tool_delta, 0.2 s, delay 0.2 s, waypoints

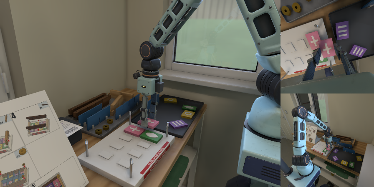R 43 378 726, 0 100 0, 54 0 84, 53. Base. Camera 1237, 1 35 94, 100 -2 0

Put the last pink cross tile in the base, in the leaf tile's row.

R476396485500500501494 B500500500
